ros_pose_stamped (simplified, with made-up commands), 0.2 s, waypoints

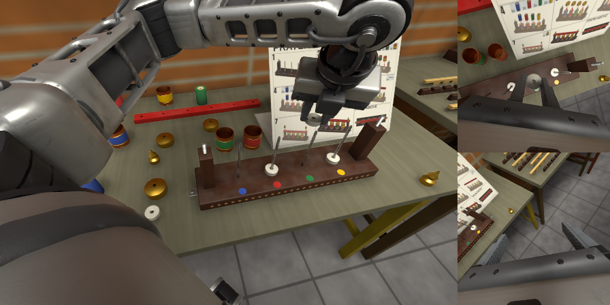R 412 -339 1019, 70 10 -71, 15 -99 0, 110. L 463 116 934, 38 15 -91, 36 -93 0, 29. Base. Head 38 47. Camera 103 49 1171, 54 43 -73, 62 -78 0
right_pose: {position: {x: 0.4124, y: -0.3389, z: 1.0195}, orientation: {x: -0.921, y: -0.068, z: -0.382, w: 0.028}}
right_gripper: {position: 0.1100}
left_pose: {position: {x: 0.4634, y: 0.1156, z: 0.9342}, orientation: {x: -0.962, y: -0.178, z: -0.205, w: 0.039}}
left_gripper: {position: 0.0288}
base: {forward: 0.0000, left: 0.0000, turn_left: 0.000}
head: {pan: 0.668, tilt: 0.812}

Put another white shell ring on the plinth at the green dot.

right_pose: {position: {x: 0.4125, y: -0.3386, z: 1.0188}, orientation: {x: -0.921, y: -0.072, z: -0.382, w: 0.027}}
left_pose: {position: {x: 0.4646, y: 0.1012, z: 0.9302}, orientation: {x: -0.962, y: -0.177, z: -0.205, w: 0.037}}
left_gripper: {position: 0.0229}
